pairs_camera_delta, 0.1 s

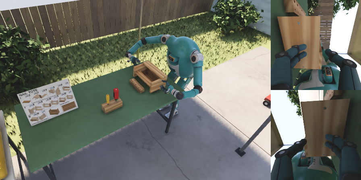R 38 -305 2156, 56 59 -58, -5 73 69, 50, tips 0 -34 146, 12 33 147, -12 33 147. L 279 -64 1874, -61 -52 60, 6 -78 -62, 50, tips 0 34 146, 12 -33 147, -12 -33 147. Base. Camera 1359, 5 -73 -68

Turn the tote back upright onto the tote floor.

R: position x=+0 y=+0 z=+0 rotation rx=+0.0 ry=-0.2 rz=+0.0 grip=+1 thumb thumb_x=+0 thumb_y=-1 thumb_z=+0 index index_x=+0 index_y=+0 index_z=+0 middle middle_x=+0 middle_y=+0 middle_z=+0 | L: position x=+6 y=+10 z=+21 rotation rx=+4.0 ry=+2.6 rz=+2.0 grip=+1 thumb thumb_x=+0 thumb_y=+0 thumb_z=+0 index index_x=+0 index_y=+0 index_z=+1 middle middle_x=+0 middle_y=+0 middle_z=+1 | base forward=+0 left=+0 turn_left=+0.0
